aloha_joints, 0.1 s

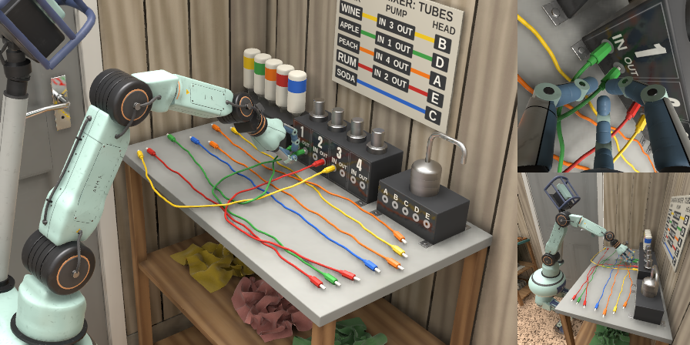R joints -9 9 94 -26 18 89, 672 75 55, 73 1 -68, 35 -87 36, 14, tips 0 -17 146, 10 5 144, -15 8 146. Torso joints 20. Base. Camera -453 -1343 975, 51 71 -48, 82 -58 1
[-0.165, 0.163, 1.636, -0.452, 0.314, 1.561, 0.10, 0.000, -0.017, 0.146, 0.010, 0.005, 0.144, -0.015, 0.008, 0.146, 0.020, 0.000, 0.000, 0.000]

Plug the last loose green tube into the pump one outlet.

[-0.168, 0.164, 1.633, -0.477, 0.323, 1.595, 0.14, 0.000, -0.018, 0.146, 0.014, 0.008, 0.146, -0.015, 0.008, 0.147, 0.020, 0.000, 0.000, 0.000]
